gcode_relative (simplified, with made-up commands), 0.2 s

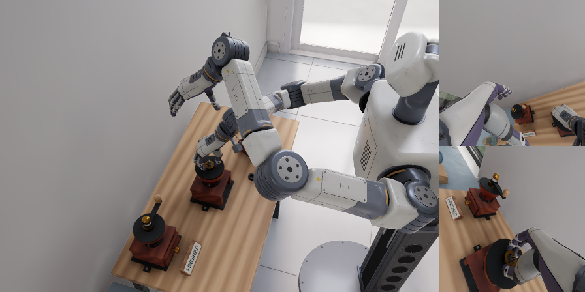R 604 -128 178, 1 -1 -100, 96 26 1, 28, tips 15 25 124, 24 67 125, 6 70 125, -10 43 56, -22 42 51. L 608 -48 545, 0 0 -100, -100 0 0, 96, tips 15 12 123, 21 -106 124, 4 -106 125, -13 -107 122, -28 -104 102. Base. Camera 444 772 1333, 9 -65 -76, -100 -7 -6

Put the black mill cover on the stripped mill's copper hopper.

T1 G91 G1 X0.0 Y0.2 Z-4.3 A0.0 B0.0 C0.0 S13.5
